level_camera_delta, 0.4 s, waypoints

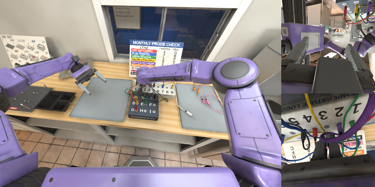R 33 503 504, 8 82 57, -99 0 14, 12. L -236 378 351, 74 36 -56, 64 -13 76, 94. Base. Head 0 52. Camera 596, 0 78 62, 100 0 0

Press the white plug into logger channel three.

R497508501500500500488 L500500500 B500500500 E500499
